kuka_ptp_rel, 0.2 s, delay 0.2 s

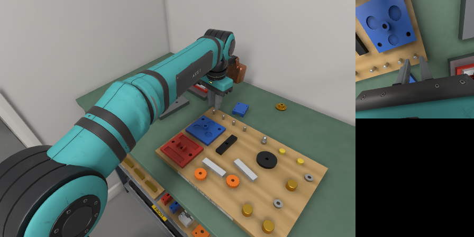R joints -23 18 78 0 84 20, 782 305 67, -1 0 -100, -5 100 0, 22. Camera 359 -126 560, 38 63 -68, 81 -58 -8

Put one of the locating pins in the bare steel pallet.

PTP_REL {A1 0.04, A2 0.06, A3 1.10, A4 0.00, A5 -1.16, A6 -0.04}
